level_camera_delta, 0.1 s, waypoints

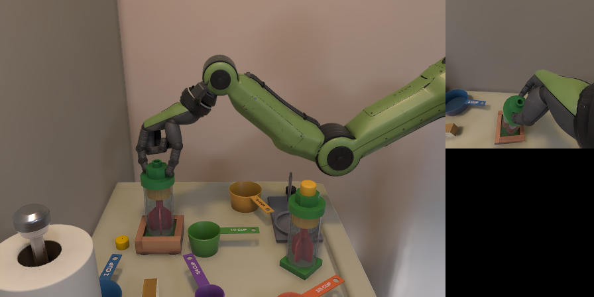R -132 370 734, -12 94 -31, -93 0 36, 21, tips 13 21 124, 16 72 125, 6 43 66, -10 41 58. Base. Camera 553, 0 41 91, 100 0 0

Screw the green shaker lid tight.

R501500499481520510485t505520495i502481495m500500500r500500500 B500500500
